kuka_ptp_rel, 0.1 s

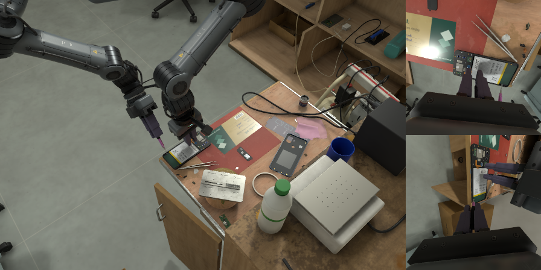R joints 92 16 -131 117 -29 -55 -134, 449 -12 811, 63 28 -72, 58 46 68, 11. L joints 91 9 -119 80 -69 7 7, 489 90 793, -6 12 -99, 42 -90 -14, 13. Torso joints 374. Camera 1137 -33 1696, -58 15 -80, 26 97 -1

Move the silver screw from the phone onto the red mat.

R: GRIP(0.0)
L: PTP_REL {A1 -0.76, A2 -3.34, A3 0.06, A4 -4.27, A5 -0.40, A6 1.17, A7 -0.62}
